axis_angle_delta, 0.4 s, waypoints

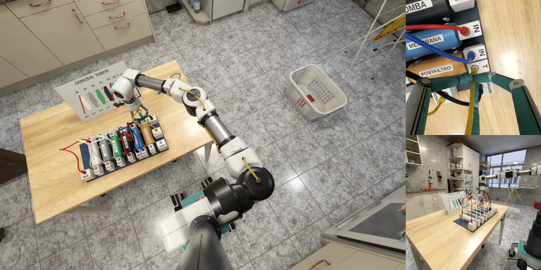R 653 82 126, 0 0 -100, 69 -73 0, 1, tips 0 -8 201, 6 4 201, -4 5 200. Base. Camera 48 -28 1121, 32 -16 -93, -44 -90 0

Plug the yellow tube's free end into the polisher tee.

position: 0.4 0.1 -0.2; rotation: -0.04 0.23 -0.97 0.1; gripper: 2.5; thumb: 0.0 2.2 -0.9; index: -2.5 -1.6 -1.3; middle: 2.2 -1.5 -1.2
